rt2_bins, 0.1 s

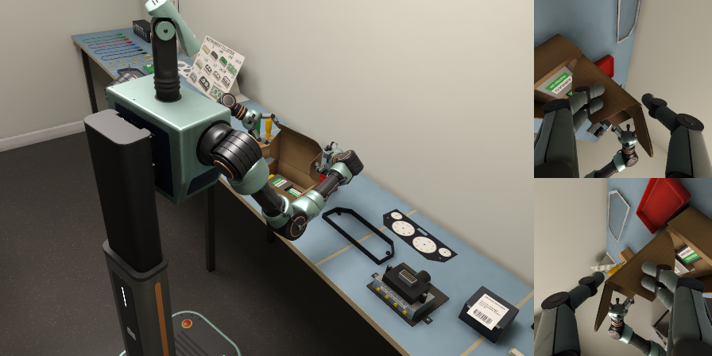R 655 -139 1033, 49 74 -46, -61 -9 -79, 52, tips 0 -35 145, 12 34 146, -12 34 146. L 657 115 1033, 53 -69 -50, 61 -9 78, 53, tips 0 35 146, 12 -34 147, -12 -36 146. Base. Camera -577 -867 1924, 63 51 -58, 66 -75 6

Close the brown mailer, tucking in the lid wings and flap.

0 125 130 127 116 131 137 145 128 128 128 128 128 128 128 128 128 125 125 127 138 132 117 142 128 128 128 128 128 128 128 128 128 128 128 128
